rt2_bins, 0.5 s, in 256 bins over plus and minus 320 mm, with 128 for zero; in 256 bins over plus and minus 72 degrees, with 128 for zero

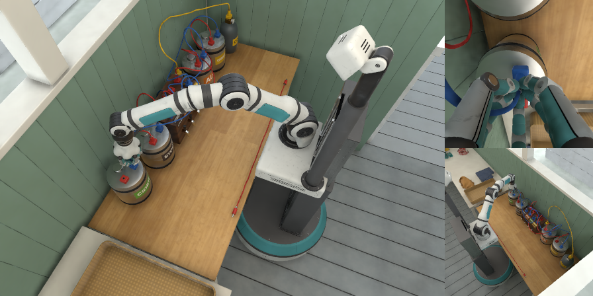R 659 368 246, 8 6 -99, -53 85 0, 8, tips 0 -13 144, 13 -5 148, 8 8 148, -7 9 147, -10 -5 147. Base. Camera 66 807 1395, 20 -48 -86, -93 -38 0

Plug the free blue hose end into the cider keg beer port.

0 128 128 128 128 128 128 235 128 127 130 132 126 128 129 132 129 124 132 129 123 126 129 128 128 128
